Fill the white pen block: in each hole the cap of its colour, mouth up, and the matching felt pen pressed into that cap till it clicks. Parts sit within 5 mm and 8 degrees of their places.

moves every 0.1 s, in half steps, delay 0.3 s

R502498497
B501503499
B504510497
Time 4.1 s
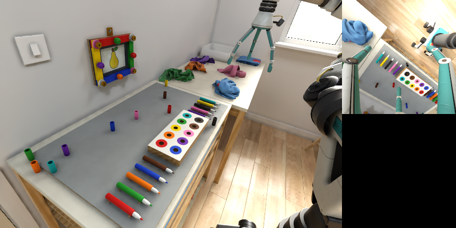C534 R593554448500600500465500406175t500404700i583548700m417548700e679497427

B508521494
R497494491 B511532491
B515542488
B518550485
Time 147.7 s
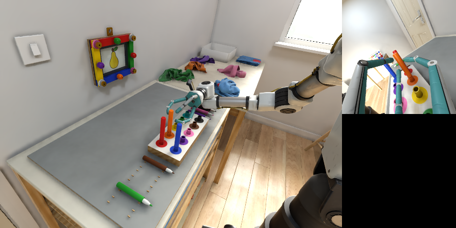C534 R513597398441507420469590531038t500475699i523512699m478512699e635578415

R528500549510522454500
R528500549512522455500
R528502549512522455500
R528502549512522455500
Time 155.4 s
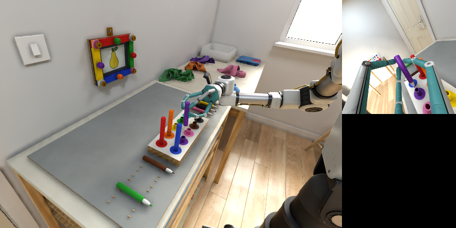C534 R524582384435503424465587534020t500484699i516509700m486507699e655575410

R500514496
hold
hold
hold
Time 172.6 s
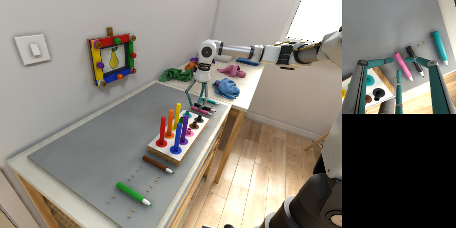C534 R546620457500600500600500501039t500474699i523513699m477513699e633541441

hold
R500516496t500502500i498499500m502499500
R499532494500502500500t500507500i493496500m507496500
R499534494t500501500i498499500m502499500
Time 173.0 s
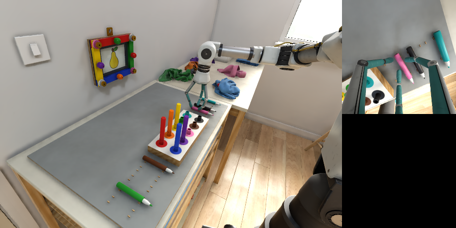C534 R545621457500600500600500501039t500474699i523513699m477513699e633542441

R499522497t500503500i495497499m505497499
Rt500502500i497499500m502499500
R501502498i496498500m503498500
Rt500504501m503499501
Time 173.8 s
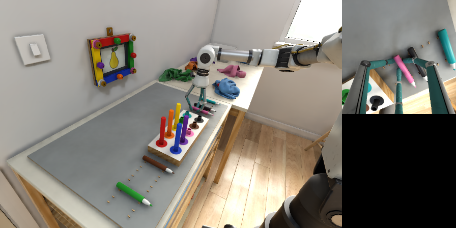C534 R545626457500600500600500500025t500480700i517510699m484510699e633544440

R491452480486472522500
R490450472483466527500
R490452467480464527500
R489452462480464530500
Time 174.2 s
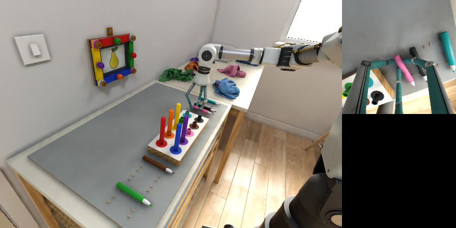C534 R544622455494600495599507510021t500483699i516509699m486507698e636541441

R488452459479464532500
R489452455478466534500
R488454452477468535500
R488456449476470537500
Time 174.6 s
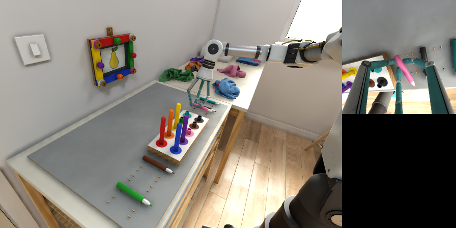C534 R541614449480596482593524527021t500483699i516509699m486507698e642538441

R488456449478470538500
R487456446478472538500
R486456444479474539500
R488456442478476541500
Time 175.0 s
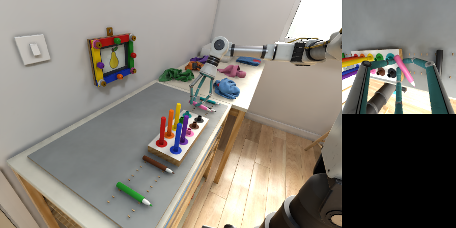C534 R538607440467588466581545538021t500483699i516509699m486507698e648535440

R489458440480476542500e529522481
R489458440479478544500
R488462437481478545500
R488462437482480546500
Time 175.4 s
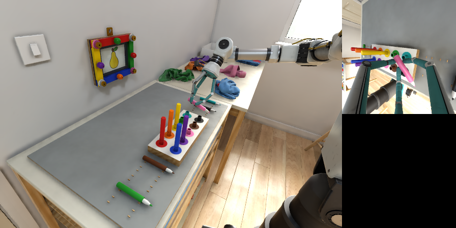C534 R535599431455575451563565542021t500483699i516509699m486507698e653536438

R489464436482482546500
R490466439484484547500
R491470440486484548500
R493472441487486549500
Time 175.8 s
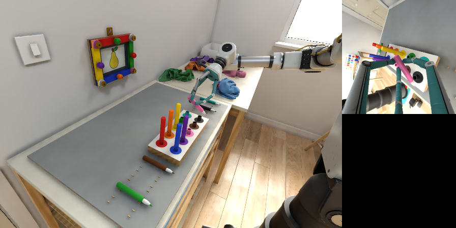C534 R533592420445557439539582541021t500483699i516509699m486507698e656542433

R493474441489486550500
R495478442491488551500
R495482445493488551500
R499488447496490550500
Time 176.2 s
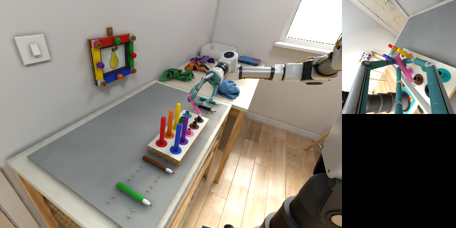C534 R531587410438536430513592536021t500483699i516509699m486507698e658554426

R501490451498490551500
R504496457499492549500
R507500464501494543500
R507502471502496534500
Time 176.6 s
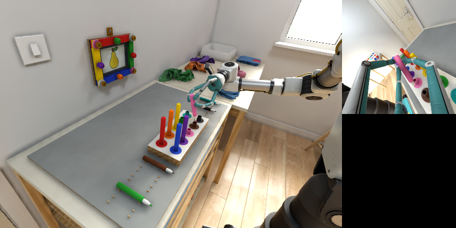C534 R530583402435516426485593534021t500483699i516509699m486507698e658567416

R507504478503496525500
R506508487
R503514492
R502514497
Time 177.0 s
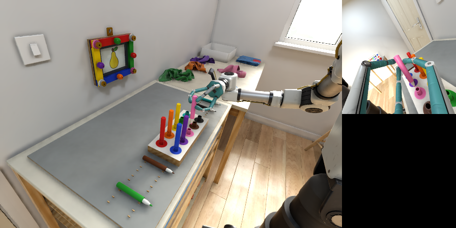C534 R531583397435503424464587533021t500483699i516509699m486507698e656575408

R500512496
R501508498
hold
hold
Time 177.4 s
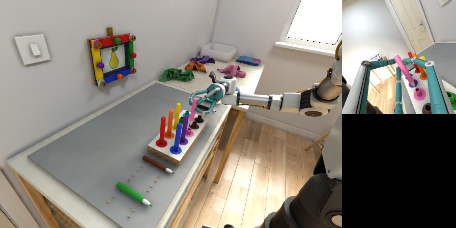C534 R532585396436501423461586533021t500483699i516509699m486507698e656577407

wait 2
R498506496501500498500
R495518497
R495528497502500497500
R496534495
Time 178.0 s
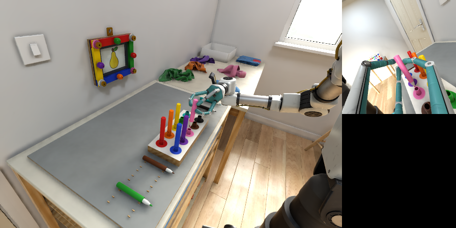C534 R532586397436501423462586533021t500483699i516509699m486507698e655577407

R499540494
R500542496
R501536498
R501526498
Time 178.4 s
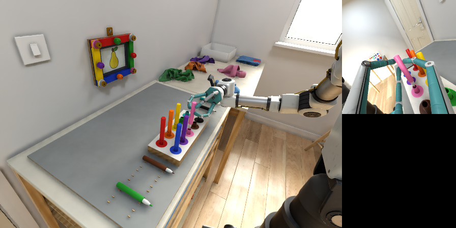C534 R531590396436503423463586534021t500483699i516509699m486507698e654578406

hold
hold
hold
hold
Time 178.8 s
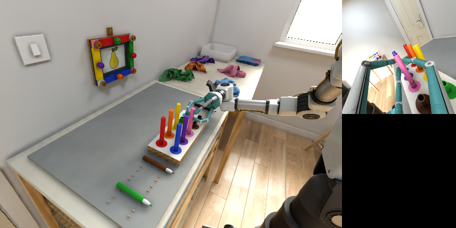C534 R531596396436503423463587534021t500483699i516509699m486507698e653580405

Rm503500500
R503498499t500499500i497499499m500501500
Rt500494501i502502500m495504501
R504498500t500491501i505504500m491507501
R503498502i506505500m491507501
R505494503m495504500
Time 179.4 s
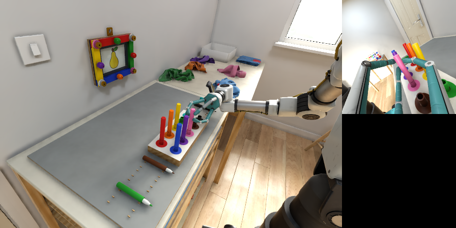C534 R531597396436503423463586534021t500483699i517508699m486506698e653580405

R509476504499500497500i502501500
R512454503498500492500
R511434498499498480500
R504426491499498468500
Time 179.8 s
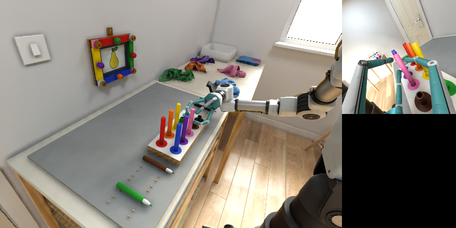C534 R532597397436503423463587534039t500474700i523513699m477513699e653579406

R490428479500496460500
R477436469502498453500
R467446459504500450500e490422577
R458454454507500449500
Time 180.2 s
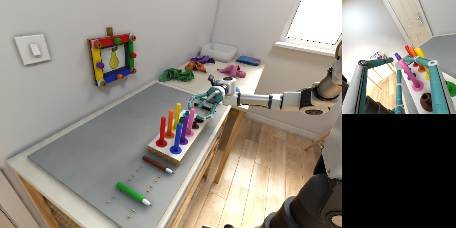C534 R533588397437510423473590533039t500474700i523513699m477513699e657571412

R453462448510502452500
R448470447512504453500
R448476445514506457500
R448480445514508459500
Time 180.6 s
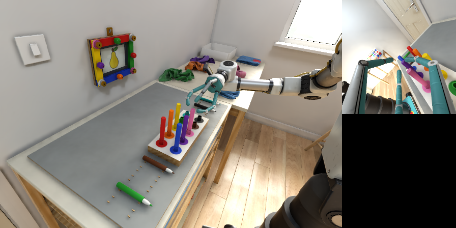C534 R528580391443528422498594535039t500474700i523513699m477513699e654560425

R445486445515510462500
R445490445514510464500
R443494444516512465500
R442496443517512466500
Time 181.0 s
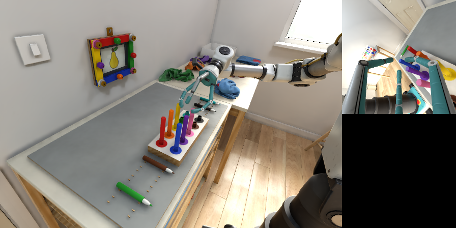C534 R520578383450546427521589541039t500474700i523513699m477513699e643554433

R439498439519514467500
R436502437522516466500
R434506433522518466500
R431510429523522465500
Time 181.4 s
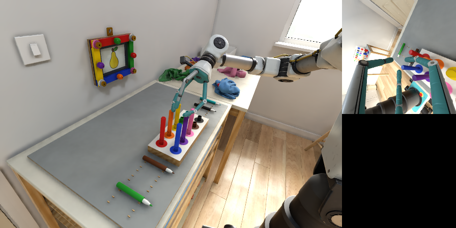C534 R511579375457561434540579547039t500474700i523513699m477513699e625553437

R429514425525524466500
R426518423527526465500
R427524422527528465500
R429528423526532467500
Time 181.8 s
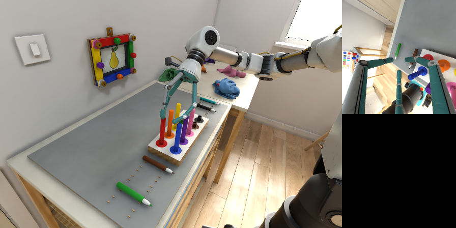C534 R501581365464576446558564550039t500474700i523513699m477514699e602553436

R433534423525534469500
R436538425526534471500
R440542428526536471500
R443546430525536473500
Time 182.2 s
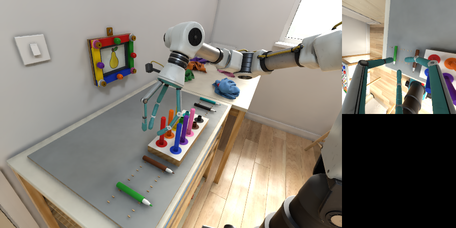C534 R490587354473588462576544547039t500474700i523513699m477514699e576551427

R448552433522538474500
R454558435521538475500
R461566439521540475500
R467574441521540478500
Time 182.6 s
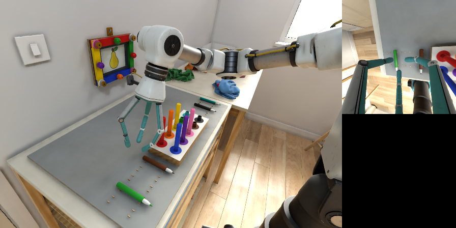C534 R481595344482596479590525536039t500474700i523513699m477514699e556549414

R477580447519540479500
R484582454515536484500
R493572467512528489500
R498556477507520493500
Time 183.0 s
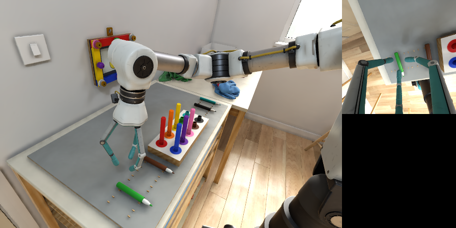C534 R475606336493599493598508517039t500474700i523513699m477514699e544549398

R501540487
R502528494
R502520497
R501514498
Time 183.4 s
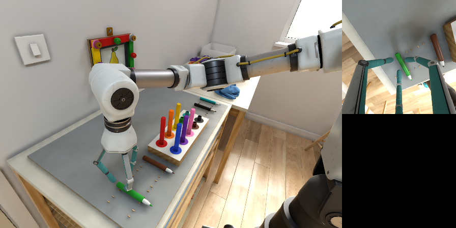C534 R474617331500600499600500502039t500474700i523513699m477514699e541552390

hold
hold
hold
hold
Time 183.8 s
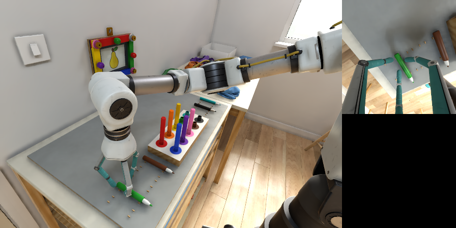C534 R474621331500600500600500501039t500474700i523513699m477514699e541553390

R500518496503500499500t500503500i498499501m501499501e504512491
R500532496t500505500i493496501m506496501
R500534496t500505500i491495500m509495500
R499522497t500505500i495497500m505497500
R499510497t500501500
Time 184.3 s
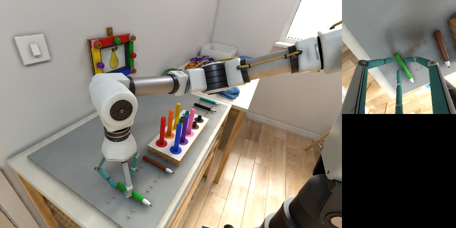C534 R474622331500600500600500501037t500476700i522513700m478513700e542554389

R501506498t500504499i494497498m505497498
R501504498
R501498498t500504499i493496498m506497498
R499476502499496502500
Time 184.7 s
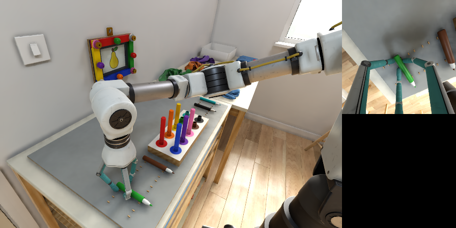C534 R474626331500600500600500501025t500480700i517510700m484509700e542555388

R497448508496492502500m504499499
R501412524490482508500t500503499
R507386540482472512500
R518378557477464516500
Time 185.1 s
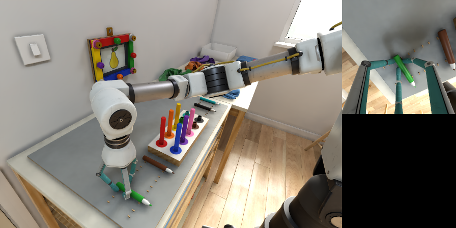C534 R474625331500600500600500502021t500482699i516509700m486507699e542554389

R529378569474462519500
R539384580473460520500e579486610
R546390587471462522500e594492609
R554398597472464525500e608496606
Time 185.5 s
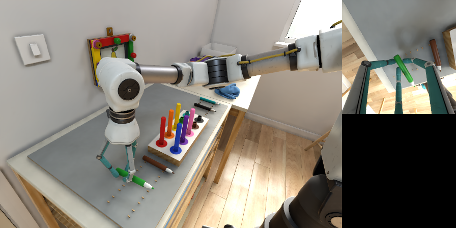C534 R474608337493599491598508516021t500483699i516509700m486507699e547550403

R560402603472466525500e620498602
R565408606473468528500
R568414608472470529500
R570422612470470531500
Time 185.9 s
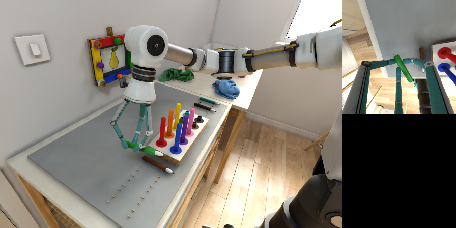C534 R481590350485595473591524533021t500483699i516509700m486507699e564549421

R574430614469472533500
R575438613471474534500
R574448610472476536500
R571458603474480540500
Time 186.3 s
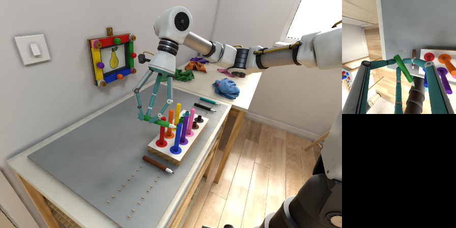C534 R491576367476586455579544542021t500483699i516509700m486507699e586549434

R567468598473482542500
R563478591476484544500i493496498m505500499
R560486584478484545500
R554496578480486546500e600530479
